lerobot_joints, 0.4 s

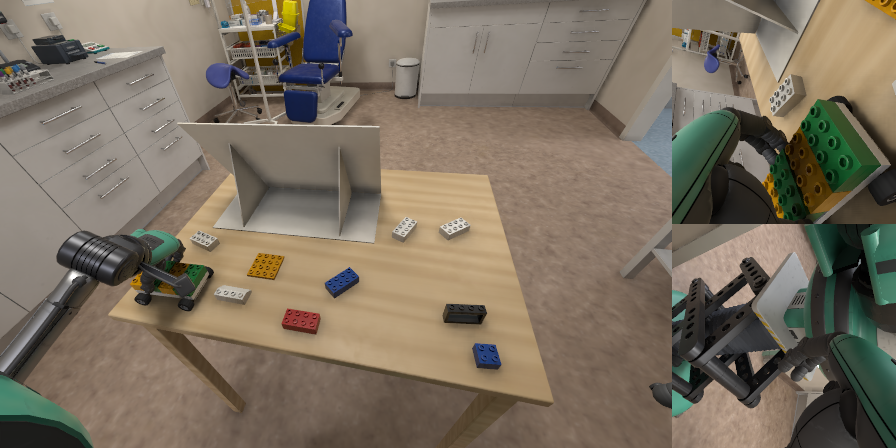R joints 52 62 -22 133 135 -107 -106, 270 -160 240, 5 47 -88, -99 11 0, 76, tips 15 1 124, 24 92 125, 6 92 125, -10 40 66, -21 39 60. L joints -20 38 33 130 17 -74 2, 382 511 54, -7 48 -88, -99 -16 0, 58, tips 15 -9 124, 24 -82 125, 6 -82 126, -10 -43 56, -22 -42 51. Torso joints 181. Base. Head 20 32. Camera 173 30 490, 68 29 -68, 34 -94 -7
{"right_j1.pos": 51.6, "right_j2.pos": 61.6, "right_j3.pos": -21.8, "right_j4.pos": 132.7, "right_j5.pos": 135.3, "right_j6.pos": -107.0, "right_j7.pos": -106.5, "right_grip.pos": 79, "right_thumb_x.pos": 14.5, "right_thumb_y.pos": 1.1, "right_thumb_z.pos": 123.9, "right_index_x.pos": 23.8, "right_index_y.pos": 92.1, "right_index_z.pos": 125.2, "right_middle_x.pos": 6.1, "right_middle_y.pos": 91.7, "right_middle_z.pos": 125.2, "right_ring_x.pos": -9.5, "right_ring_y.pos": 40.1, "right_ring_z.pos": 66.3, "right_little_x.pos": -21.5, "right_little_y.pos": 39.3, "right_little_z.pos": 59.6, "left_j1.pos": -20.3, "left_j2.pos": 37.6, "left_j3.pos": 32.8, "left_j4.pos": 129.7, "left_j5.pos": 17.2, "left_j6.pos": -74.3, "left_j7.pos": 2.5, "left_grip.pos": 60, "left_thumb_x.pos": 14.9, "left_thumb_y.pos": -9.3, "left_thumb_z.pos": 124.3, "left_index_x.pos": 23.6, "left_index_y.pos": -81.9, "left_index_z.pos": 125.4, "left_middle_x.pos": 6.0, "left_middle_y.pos": -81.9, "left_middle_z.pos": 125.5, "left_ring_x.pos": -10.0, "left_ring_y.pos": -43.1, "left_ring_z.pos": 55.6, "left_little_x.pos": -22.0, "left_little_y.pos": -42.1, "left_little_z.pos": 50.5, "t1.pos": 180.7, "forward.pos": 0.0, "left.pos": 0.0, "turn_left.pos": 0.0, "pan.pos": 20.0, "tilt.pos": 31.5}

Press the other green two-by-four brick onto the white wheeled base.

{"right_j1.pos": 52.2, "right_j2.pos": 61.1, "right_j3.pos": -22.3, "right_j4.pos": 132.4, "right_j5.pos": 135.2, "right_j6.pos": -107.1, "right_j7.pos": -106.0, "right_grip.pos": 79, "right_thumb_x.pos": 14.6, "right_thumb_y.pos": 1.2, "right_thumb_z.pos": 123.9, "right_index_x.pos": 23.9, "right_index_y.pos": 92.3, "right_index_z.pos": 125.2, "right_middle_x.pos": 6.1, "right_middle_y.pos": 92.4, "right_middle_z.pos": 125.1, "right_ring_x.pos": -9.5, "right_ring_y.pos": 40.1, "right_ring_z.pos": 66.4, "right_little_x.pos": -21.4, "right_little_y.pos": 39.6, "right_little_z.pos": 58.9, "left_j1.pos": -20.5, "left_j2.pos": 36.9, "left_j3.pos": 31.4, "left_j4.pos": 128.6, "left_j5.pos": 16.0, "left_j6.pos": -72.6, "left_j7.pos": 2.7, "left_grip.pos": 45, "left_thumb_x.pos": 16.9, "left_thumb_y.pos": -42.3, "left_thumb_z.pos": 118.3, "left_index_x.pos": 22.6, "left_index_y.pos": -64.9, "left_index_z.pos": 123.4, "left_middle_x.pos": 5.0, "left_middle_y.pos": -65.9, "left_middle_z.pos": 121.6, "left_ring_x.pos": -10.1, "left_ring_y.pos": -43.3, "left_ring_z.pos": 55.5, "left_little_x.pos": -21.4, "left_little_y.pos": -41.3, "left_little_z.pos": 50.9, "t1.pos": 180.4, "forward.pos": 0.0, "left.pos": -0.1, "turn_left.pos": 0.0, "pan.pos": 19.9, "tilt.pos": 31.6}
